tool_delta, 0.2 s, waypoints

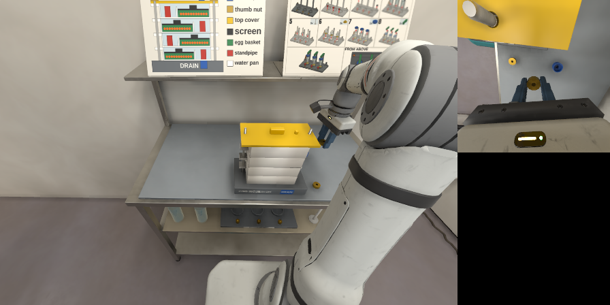R 348 395 479, -1 100 0, -19 0 98, 26. Base. Head 1 43. Camera 572, 0 68 73, 100 0 0

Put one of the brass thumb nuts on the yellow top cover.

R503499449500500480474 B500500500 E499500
